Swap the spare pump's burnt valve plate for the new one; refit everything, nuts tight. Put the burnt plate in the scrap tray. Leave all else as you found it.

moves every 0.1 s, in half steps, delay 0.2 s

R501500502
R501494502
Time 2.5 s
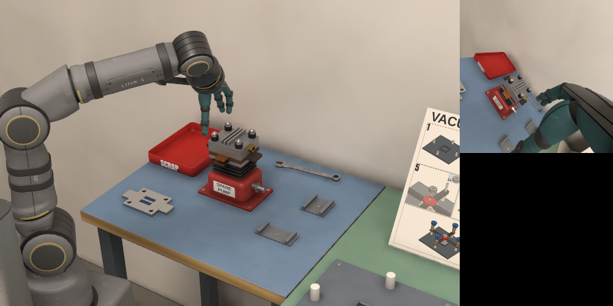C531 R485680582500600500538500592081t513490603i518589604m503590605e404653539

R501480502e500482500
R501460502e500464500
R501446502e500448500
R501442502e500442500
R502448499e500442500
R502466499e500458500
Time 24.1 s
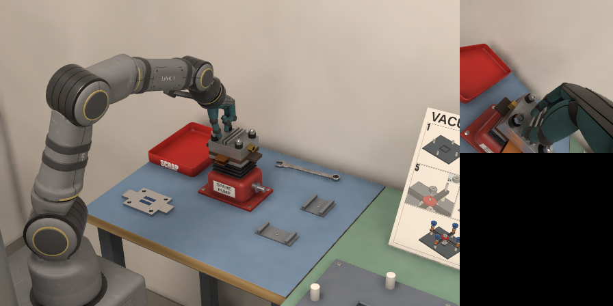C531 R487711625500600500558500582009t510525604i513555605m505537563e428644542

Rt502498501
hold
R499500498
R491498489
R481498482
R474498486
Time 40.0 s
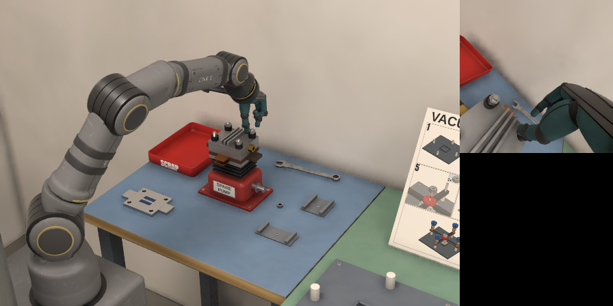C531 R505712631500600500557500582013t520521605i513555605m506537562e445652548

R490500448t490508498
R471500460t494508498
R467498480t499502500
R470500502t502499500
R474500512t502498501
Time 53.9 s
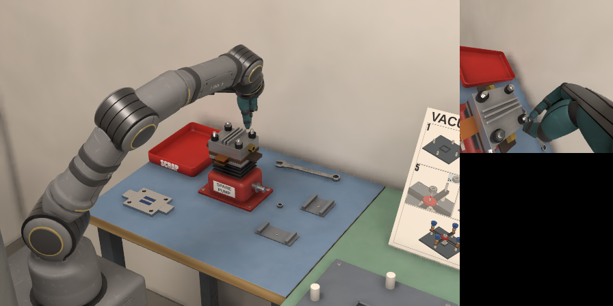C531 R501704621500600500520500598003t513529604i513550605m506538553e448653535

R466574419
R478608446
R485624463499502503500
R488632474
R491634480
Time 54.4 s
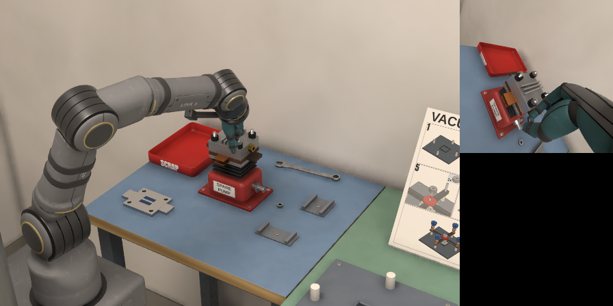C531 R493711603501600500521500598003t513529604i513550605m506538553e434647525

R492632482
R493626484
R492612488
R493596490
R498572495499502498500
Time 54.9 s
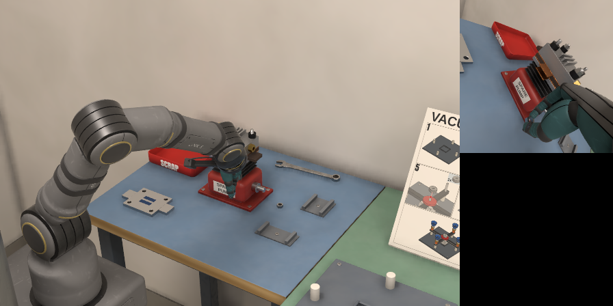C531 R491736598499600500522500598003t513529604i513550605m506538553e443652521

R498552496
R500530500
hold
R500504500
hold
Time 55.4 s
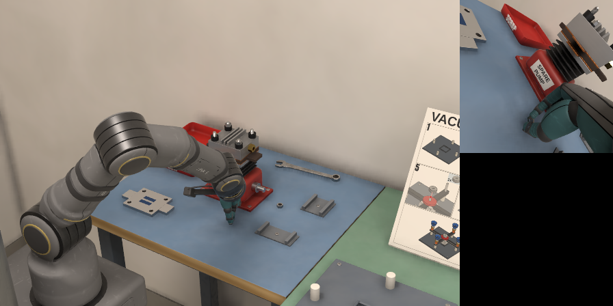C531 R491751597500600500522500597003t513529604i513550605m506538553e450657521

hold
hold
Rt500505499i501496499
Rt500499500i500499500
Ri500501500
Rt500498500i500502500
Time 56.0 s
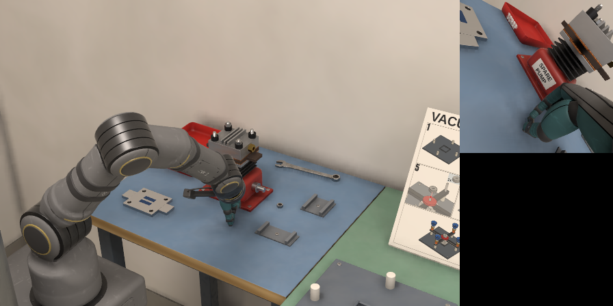C531 R491752597500600500523500597003t513528604i513550605m506538553e450657521

Rt500498500i500502500
Rt500498500i500502500
Rt500498500m500500502
Rt500498500i500502500m500498503
Rm500499506
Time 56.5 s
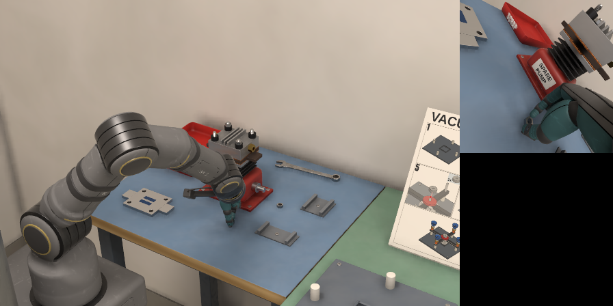C531 R491751597500600500523500597008t513525604i513553605m506538553e450657521

Ri499502500m500499503
Rt500499500m500500502
R501498502i500501500m500500502
R501490502
R501476502
R502452504500502500500m499500502
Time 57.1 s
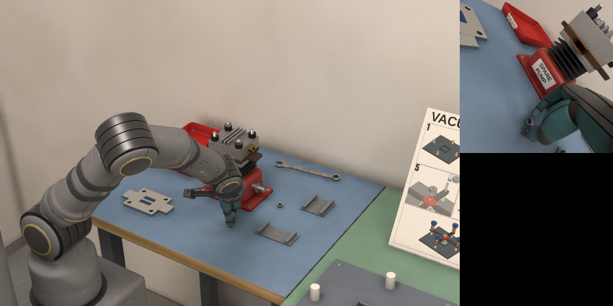C531 R491751597500600500523500597010t513523604i513555605m506536558e450657521

R502424505500506500500
R501398513500510500500m500500502
R502378519500516500500m500500502
R502364523500518500500
R501358526501520502500
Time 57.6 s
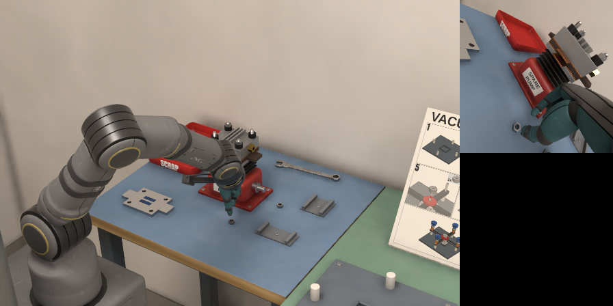C531 R491741597500600500525500597010t513523604i513556605m505536561e444652522

R502358530501522502500
R500360535501522502500
R502384548501522502500
R504422562500520500500e484494542
R505458575498516501500e523504527
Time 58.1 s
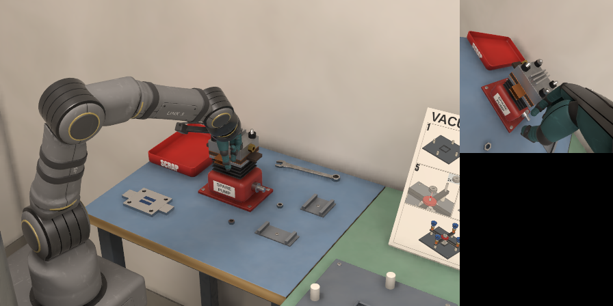C531 R491714602500600500538500592010t513523604i513556605m505536562e427644529

R507482584500516500500e552512518
R509498603500518500500
R510510620500520500500
R509524621500518500500
R507534604500514500500
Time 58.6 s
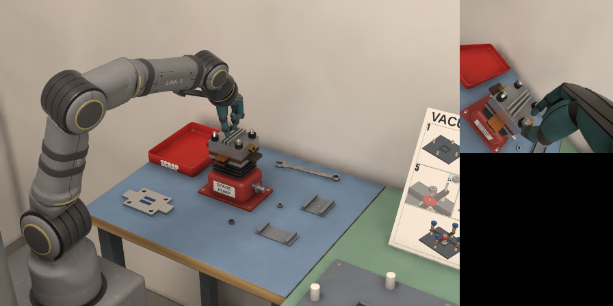C531 R492704616500600500549500587010t513523604i513556605m505536562e430644536

R504542568501510497500
R501542537
R502532514
hold
hold
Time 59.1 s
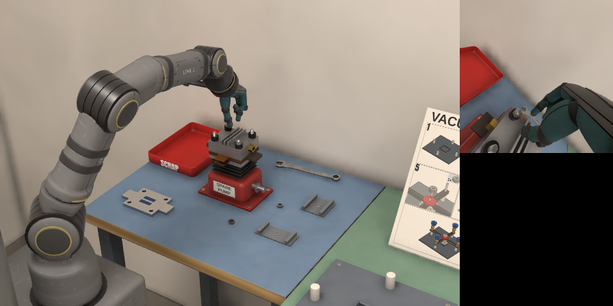C531 R494710634500600499557501582010t513523604i513556605m505536562e441649546

hold
R491502489
R480502480
R473502484
R472500497
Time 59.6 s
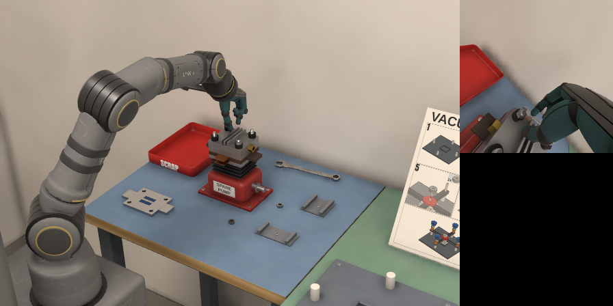C531 R493712634500600500557500582009t512524604i513556605m505536562e441649546

R474500510
R476500515
R471500519i500499500
R469500525
R488500541i501493499
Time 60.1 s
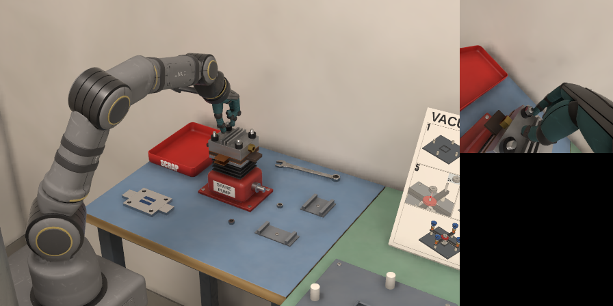C531 R490712633501600500558500581012t512523604i512559606m505536562e437647545

R516500550i501491499
R535500539
R535500519i500499500
R530500498i500501500
R528498485
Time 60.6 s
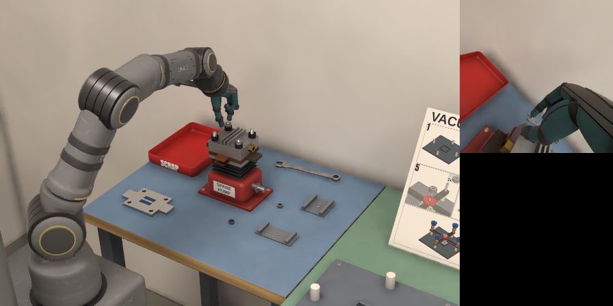C531 R490712641500600500557500582010t513523605i513554605m505536562e440650550

R531500482i500501500
R530500478500500500500t493504499
R510500463t492508498
R487500451t491511498
R469500459t497506499
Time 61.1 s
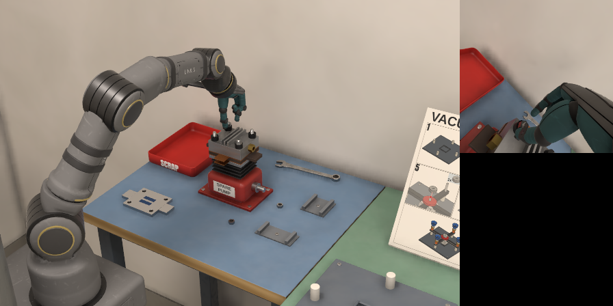C531 R494712638500600500558500582017t515516605i513555605m505536562e443651549

R467500480t501500500
R472500502
R475500513t502498501
R471500518e497500503
R471500524
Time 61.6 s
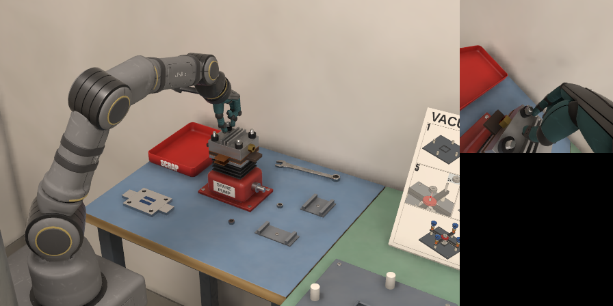C531 R490712633500600500558500582011t512524604i512557605m505536562e437647545

R490500537t501500500i502492499
R518500549i502491499
R533500540
R535502519i499500500
R530500498
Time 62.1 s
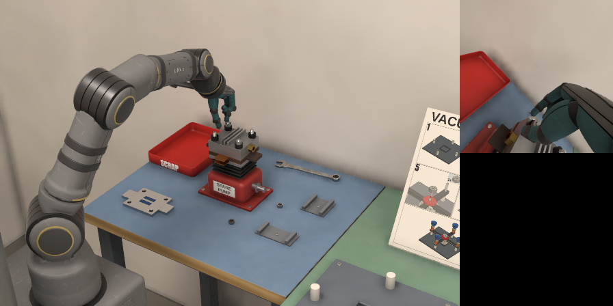C531 R488712640500600500557500582010t513523605i513555605m505536562e439649548

R529500487
R531500482t496501499i500501500
R529500476t493502499
R510500458
R491500445t487506499
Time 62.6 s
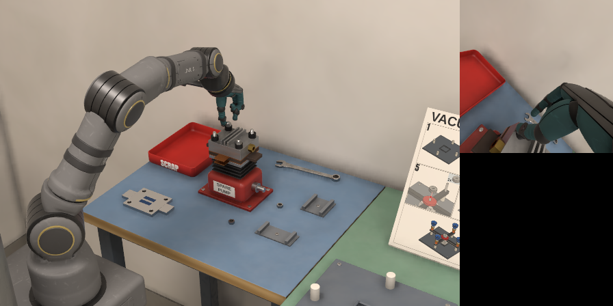C531 R492712640500600500557500582013t522520605i513555605m505536562e443651549

R475500459t490508498
R468500482t499502500
R472500502t502500500
R475500513
R472500517t502499501
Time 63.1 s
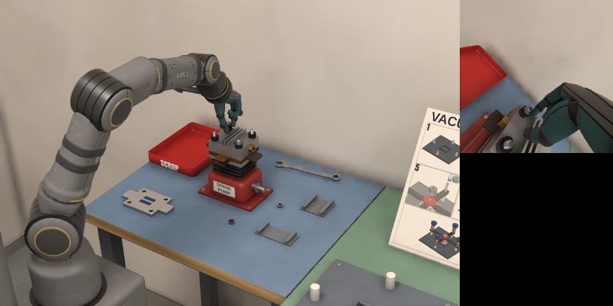C531 R490712633500600500558500582010t510524604i513557605m505536562e438648545

R472500521i501495499
R490498537i502492499
R518498549i502490499
R533500540
R535502519i499500500
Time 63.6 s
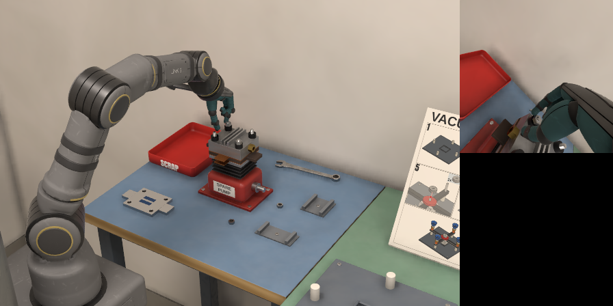C531 R487712637500600500557500582011t512523605i513556605m505536562e437648546

R530500498i499502500
R529500487t499502499
R531500482
R530500478t494505498
R510498463t493509498
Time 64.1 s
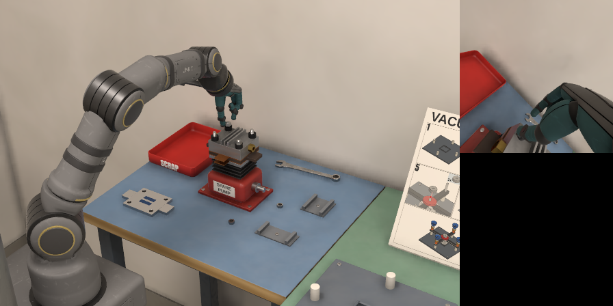C531 R492712640500600500557500582015t518518606i513555605m505536562e443651550

R487498451t493512498
R469500459t497506499
R467500480t501500500
R470502502t502498501e487494495
R475500513
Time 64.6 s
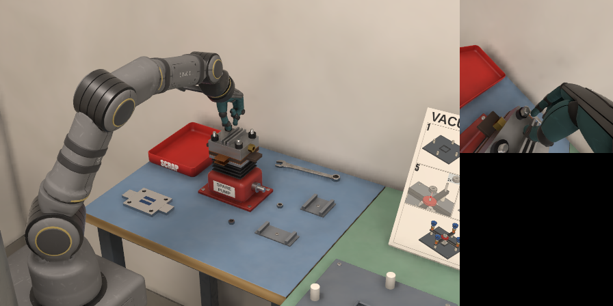C531 R491712633500600500557500582008t510526604i513555605m505536562e439649545

R471500518
R471500524
R491500539i501492499
R518500549i501490499
R533500540i501494499
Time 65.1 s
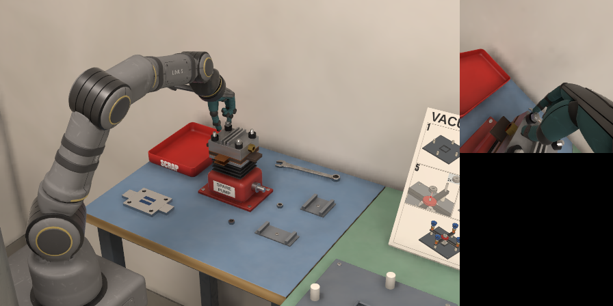C531 R487712636500600500558500582013t512524605i512561606m505536562e437648545

R535502519i500499500
R530500498i500502500
R529498487t499500500
R531498482t496501499
R530500478t493501499
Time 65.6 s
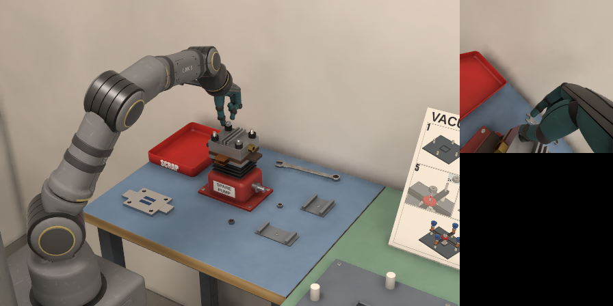C531 R491712641500600500557500582011t517522605i513554605m505536562e443651550

R521500469
R511500462
R502500471t488509498
Rt497504499
Rt499501500
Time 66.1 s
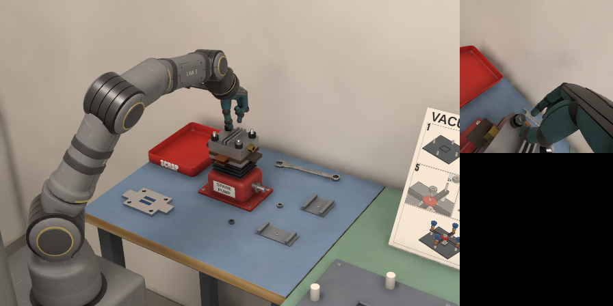C531 R495712636500600500558500582012t513522604i513555605m505536562e443651547

Rt502499500
Rt502499501
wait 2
R491500489t501499500
R481500482
R474500486
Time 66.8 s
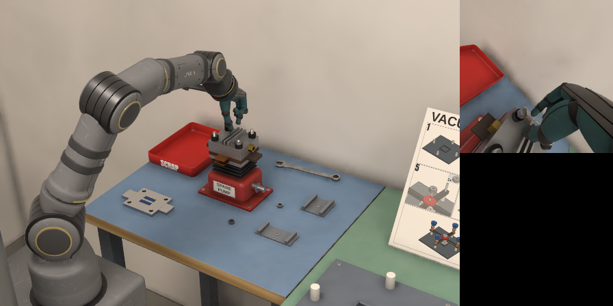C531 R494712635500600500557500582010t512524604i513555605m505536562e442650546

R474498496
R475498509
R476498515
R471500519
R471500524i501495499
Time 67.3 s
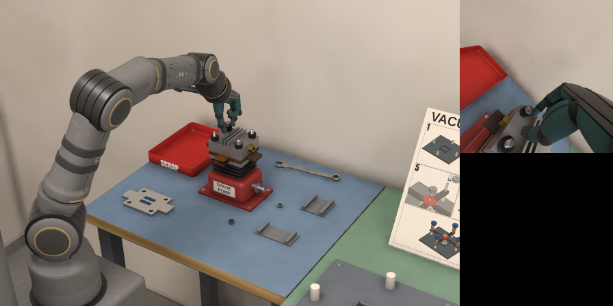C531 R490712633500600500558500582012t513523604i512557605m505536562e438648544

R491498539i502491499
R518498549i502490499
R535500539
R535502519i499500500
R530500498i499502500
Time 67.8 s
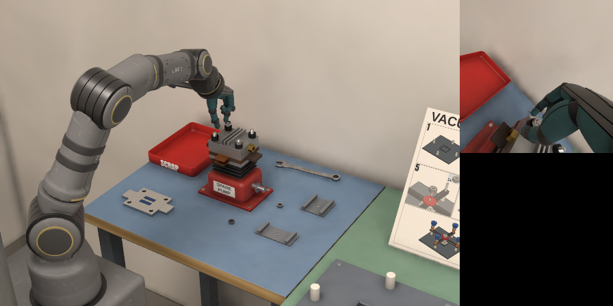C531 R487711639500600500557500582010t513523604i513555605m505536562e439649548

R527498488
R529500482t496502500
R529500476t493503500
R512500457t490504499e493488470
R492500444
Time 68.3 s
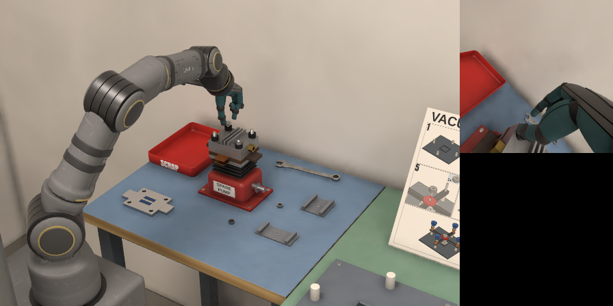C531 R492712640500600500557500582013t520520605i513555605m505536562e443651549

R475500459t491509498
R468500482t499502500
R470500502t502499500
R473500514
R471500518
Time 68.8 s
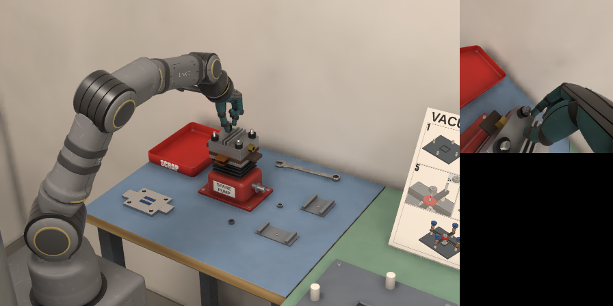C531 R491712633500600500557500582008t509525604i513555605m505536562e439648544

R472500521
R492498536i502492499
R518498549i502490499
R534500542
R535502519i500499500
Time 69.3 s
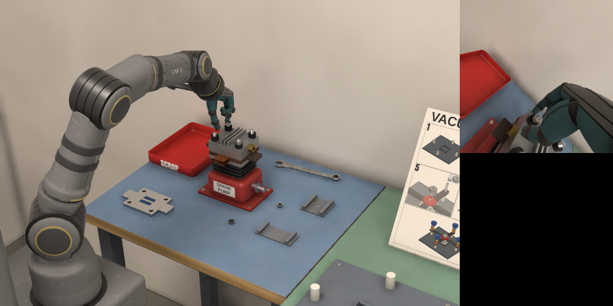C531 R486712636500600500557500582012t512523604i513558605m505536562e438648546

R530500498i499502500
R528498485t499501500
R531500482
R529500476t493502500
R512500459
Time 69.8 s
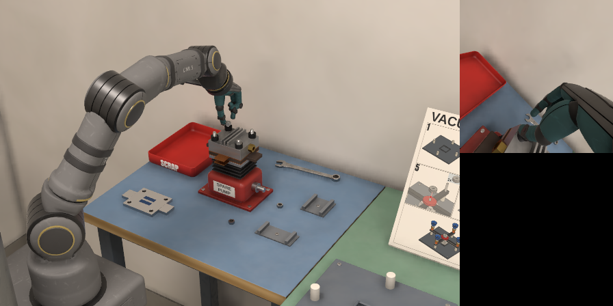C531 R491711641500600500557500582012t518522604i513555605m505536562e443651549

R491500447t490507499
R471500460t493508498
R467500480t499502499
R470500502t501500500
R474500512
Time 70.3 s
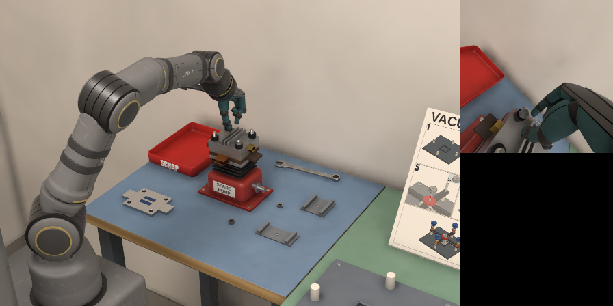C531 R492711634500600500557500582010t511523604i513555605m505536562e440649545

R472500517t502499501
R472500521i501494499
R493498538i502491499
R518498549i502490499
R533500540
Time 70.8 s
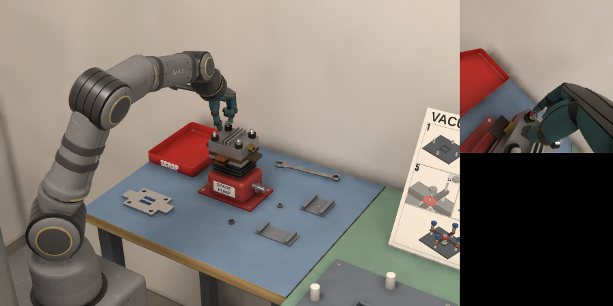C531 R487711635500600500558500582014t512523605i512562606m505536562e437647545

R535502519i499500500
R530500498i499502500
R529498487
R531500482t496501499
R529500476t493502499e512504483
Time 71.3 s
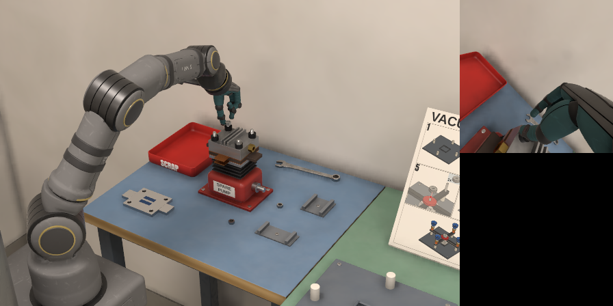C531 R491711641500600500557500582011t516522605i513554605m505536562e443651550

R511498460
R491500445
R473500460t491508498
R467500480t499502499
R470500502t501500500
